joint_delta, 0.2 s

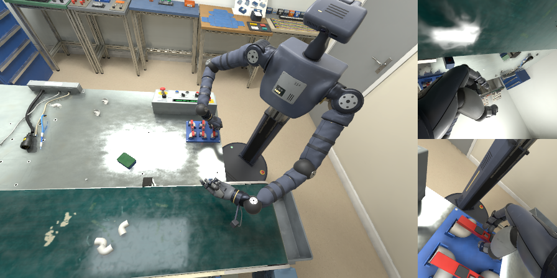R joints 0 53 -36 105 81 -84 -110, 245 -265 52, -2 1 -100, -73 68 2, 26, tips 15 26 124, 21 67 125, 5 66 125, -10 42 58, -22 40 53. L joints 40 13 -31 57 101 -62 102, 648 -6 266, 22 -91 35, -1 36 93, 24, tips 15 -20 125, 15 -74 126, 7 -44 74, -10 -40 66, -21 -40 59. Torso joints 824. Base. Camera 899 121 1011, -48 -30 -83, -67 73 13

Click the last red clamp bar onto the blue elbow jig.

R495521517534520498529516t500491500i502510500m501510501r500499505l501499504 L500500500501500500500499t500500500i500500500m500500500r500500500l500500500 B500500500
